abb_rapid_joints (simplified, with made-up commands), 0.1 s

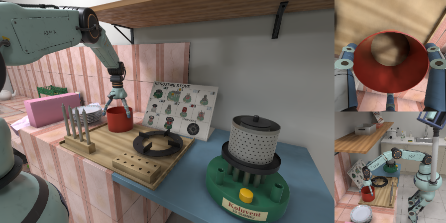R joints -26 62 53 -4 58 -50, 588 295 103, 0 0 -100, 21 98 0, 142, tips 0 -85 145, 76 44 144, -74 43 144. Torso joints 288. Base. Camera -50 -365 406, 83 45 -32, 48 -88 1
MoveAbsJ [-25.8,61.8,53.3,-3.6,58.2,-50.4], v10, fine, tool0;
g_MoveTo 142.1;
Set_thumb [0.0,-84.6,145.4];
Set_index [75.9,43.9,143.8];
Set_middle [-74.1,43.2,144.3];
Set_torso [287.8];
Set_base [0.0,0.0,0.0];

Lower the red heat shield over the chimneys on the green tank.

MoveAbsJ [-25.8,61.9,53.2,-3.6,58.2,-50.4], v10, fine, tool0;
g_MoveTo 99.5;
Set_thumb [0.0,-64.0,150.6];
Set_index [42.9,24.4,152.3];
Set_middle [-42.2,23.8,152.7];
Set_base [-0.1,0.2,0.0];
